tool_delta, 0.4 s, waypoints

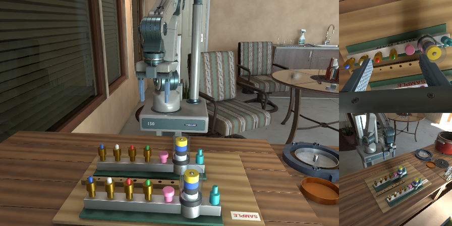R -50 246 815, 0 100 -1, 98 0 -18, 73. Base. Camera 1308, 0 34 94, 100 0 0

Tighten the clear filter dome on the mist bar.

R500499499500500494500 B500500500
